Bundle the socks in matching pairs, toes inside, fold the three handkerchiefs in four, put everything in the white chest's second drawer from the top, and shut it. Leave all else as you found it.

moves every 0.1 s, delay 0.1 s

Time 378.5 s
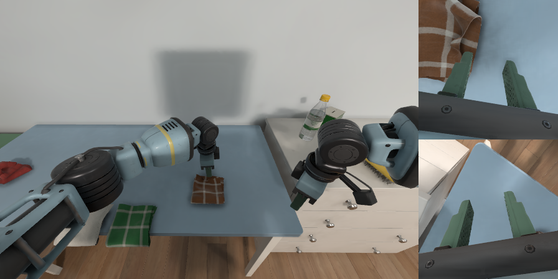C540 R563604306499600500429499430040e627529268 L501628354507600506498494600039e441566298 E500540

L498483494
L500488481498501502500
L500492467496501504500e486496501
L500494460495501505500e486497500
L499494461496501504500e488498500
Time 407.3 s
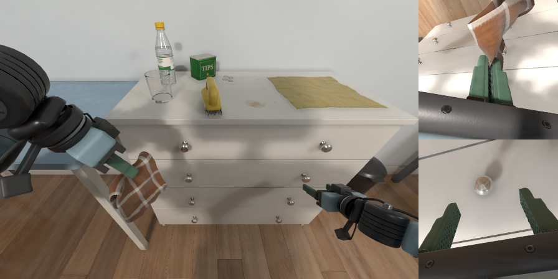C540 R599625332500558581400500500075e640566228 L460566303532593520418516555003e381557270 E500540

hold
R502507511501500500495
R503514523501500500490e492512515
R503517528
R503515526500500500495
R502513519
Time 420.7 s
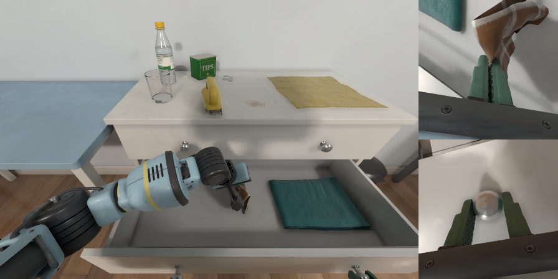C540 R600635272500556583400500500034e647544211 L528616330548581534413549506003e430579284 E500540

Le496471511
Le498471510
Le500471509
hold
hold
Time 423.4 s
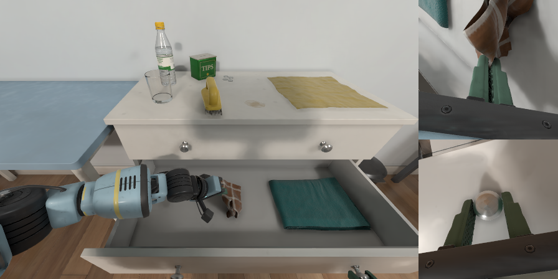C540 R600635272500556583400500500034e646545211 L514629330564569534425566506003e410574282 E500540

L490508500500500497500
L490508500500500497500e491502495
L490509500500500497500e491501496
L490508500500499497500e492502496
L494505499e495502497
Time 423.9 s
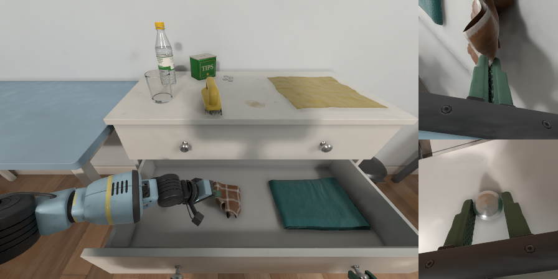C540 R600635272500556583400500500034e646545211 L509633330567566533429570506003e405576279 E500540

L498501500500500499500e498500499
hold
hold
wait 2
L501500499
L502500499
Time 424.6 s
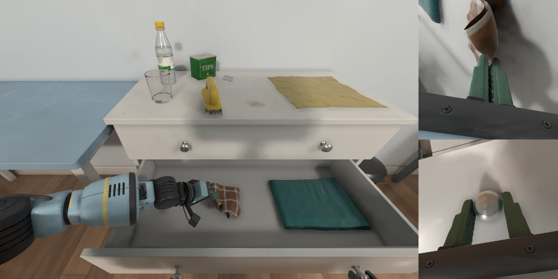C540 R600635272500556583400500500034e646544211 L507635330568565534430571506003e404576278 E500540

hold
hold
hold
L499501500
L497502500
L495503500500500499500
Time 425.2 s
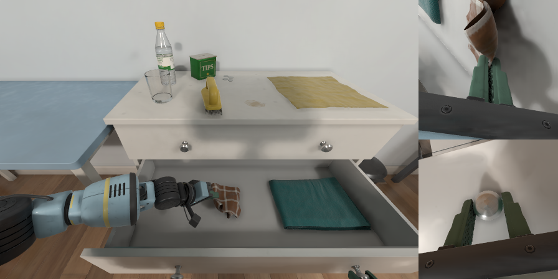C540 R600635272500556583400500500034e646544211 L508635330568565534430571506003e404576278 E500540

L495503500
L495503500500500499500
L496503500
L495503499500500499500
L495503499
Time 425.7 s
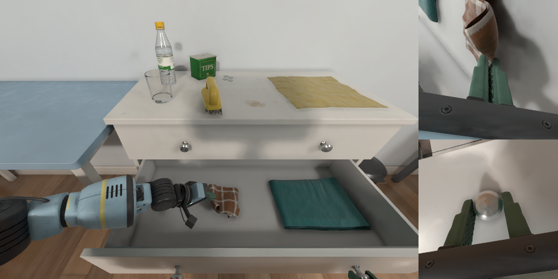C540 R600635272500556583400500500034e646544211 L505637330569564534431572506003e403576277 E500540

L495503500500500499500
L496503500
L496502500500500499500
L496502500
L496503500500500499500
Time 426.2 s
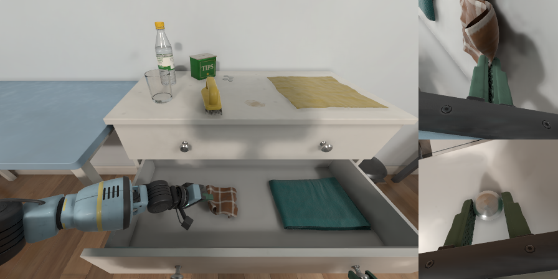C540 R600635272500556583400500500034e646544211 L502638330570563534432573506003e401576276 E500540

L495503500
L495503500500500499500
L495503500500500499500
L496503500500500498500
L496503500
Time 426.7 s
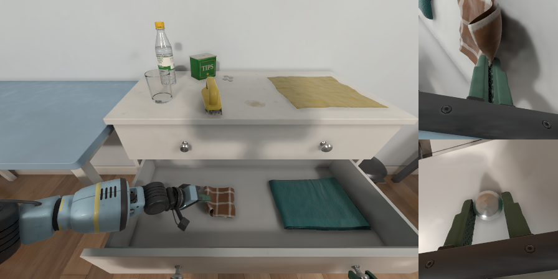C540 R600635272500556583400500500034e646544211 L500640330571561534433574506003e399576276 E500540

L495503500
L495503500
L495503500500500499500
L496502500
L497502500500500499500
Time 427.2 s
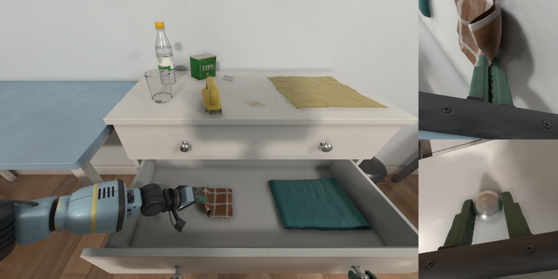C540 R600635272500556583400500500034e646544211 L497642330572560534435575506003e398575275 E500540

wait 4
R500500500
hold
hold
hold
R500500500500500500526 L500500500500500500519
hold
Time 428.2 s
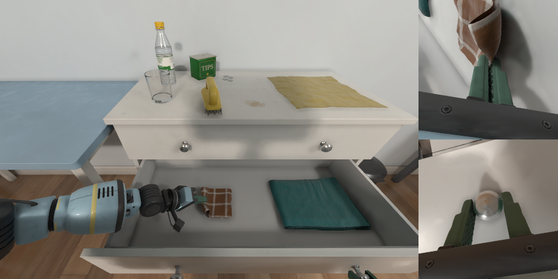C540 R600635272500557582400500500034e646545211 L497642330573560534435576506003e398575275 E500540

hold
hold
hold
hold
hold
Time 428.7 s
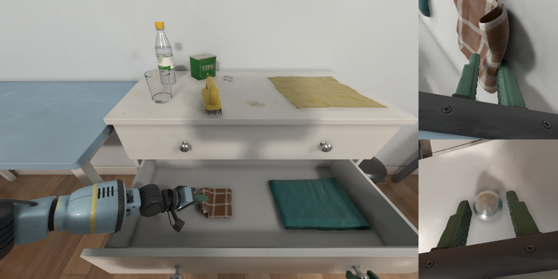C540 R600635272500557582400500500052e646545211 L497642330573560534435576506022e398575275 E500540

hold
L499500500
L497499500
L496499499
L496499499
R501500499 L495499500
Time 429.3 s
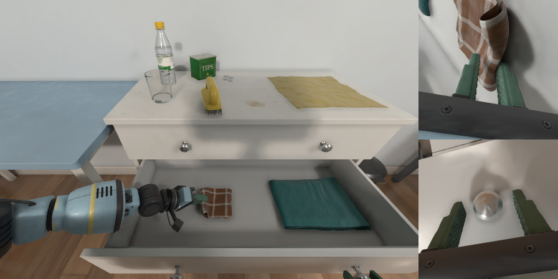C540 R600635272500557582400500500060e646545211 L496642330573560534435576506022e397574275 E500540

R502499498498500500500 L492498500
R502499497496500500500 L489497500
R501498497496500500500 L488497500
R501498497497500499500 L489497501
R500498497497500499500 L489498500
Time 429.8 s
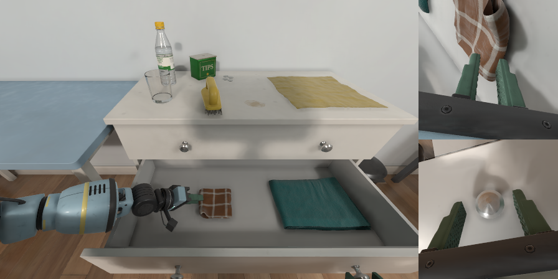C540 R600634271500560580400500500060e646542212 L491641330573560534435576506022e394571275 E500540

R500499498497500500500 L489498500
R500499498497500500500 L489497500e492497496
R500498497497500500500 L491494498499501501506
R500497497497500500500 L492489493499501503500
R500496498497500500500 L494482491500500506500
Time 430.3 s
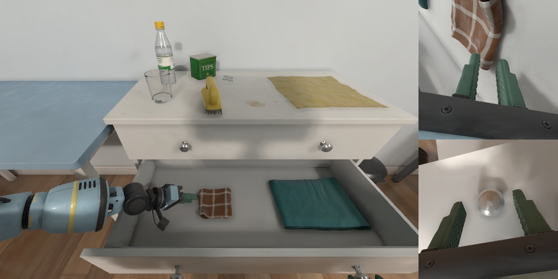C540 R601633270500564576400500500060e646538212 L485639330572560533434575506024e390568274 E500540

R500496498497500500500 L494478490500500508506
R500495497497500500500 L492473489500500509500
R500494496497500500500 L490469487500500511506
R500494496496500500500 L490467485500500512500
R500495497496500500500 L492470486500500511500
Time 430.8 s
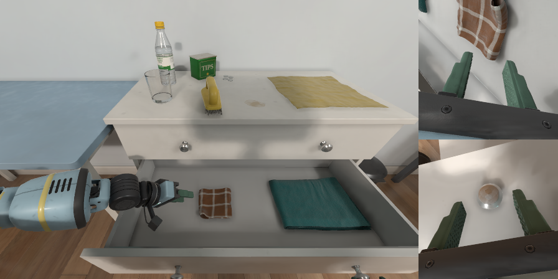C540 R601631268500569573400500500060e646533213 L481626324563571533424565506040e383561271 E500540

R500497498 L495483492500500506500
L499495497
hold
hold
L500500500
R500497500e500497498 L500496500e500504497
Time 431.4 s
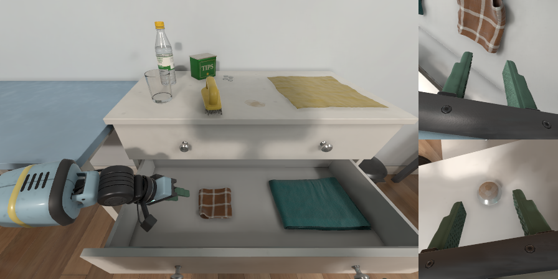C540 R600629267500571570400500500060e646530214 L479618320555576533418557506040e381556270 E500540

R500492501e500493496 L500491500e499506493
R500486500e500488495 L500486500e500502491
R500482500e501484494 L500481500501500500500e501497491
R500478500e500480494 L500477500e502494491
R500474500e500476494 L500474500e502492492
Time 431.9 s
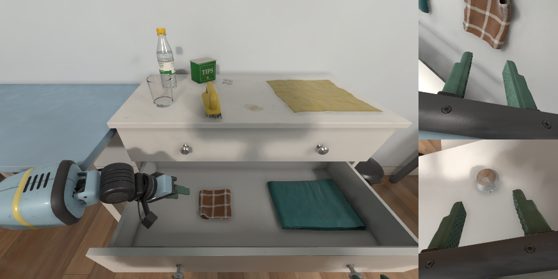C540 R600629269500571570400500500060e646531214 L479618322555576534418557506040e381562269 E500540

R500474500501500500500e500476494 L500474501e502489493
R500478500e500480494 L500479500e503488495
R500480501e500481495 L501481500e503488495
R500480501e500481495 L501479500e503487495
R500479500e500480495 L500479500e502486496
